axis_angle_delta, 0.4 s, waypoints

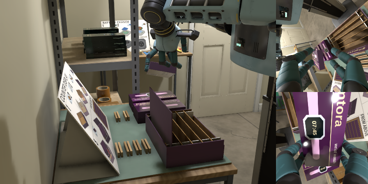R 404 -165 225, 27 30 -91, 94 -28 18, 88, tips 19 -52 131, 19 53 132, -19 53 132, -19 -52 132. L 430 77 334, -46 -53 -71, 47 53 -70, 44, tips 19 30 131, 19 -30 131, -19 -30 131, -19 30 131. Base. Camera 750 890 525, -22 -92 -34, -97 24 -2

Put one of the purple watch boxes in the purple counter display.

right position: 2.5 9.7 3.3; rotation: -0.10 -0.58 0.81 47.6; gripper: 7.3; thumb: 0.0 2.9 -0.1; index: 0.0 -4.4 -0.5; middle: 0.0 -4.4 -0.5; ring: 0.0 4.2 -0.4
left position: -0.1 0.0 0.0; rotation: -0.32 -0.91 0.26 0.1; gripper: 4.4; thumb: 0.0 -0.1 0.0; middle: 0.0 0.0 0.0; ring: 0.0 0.0 0.0
base: 0.0 0.0 0.0
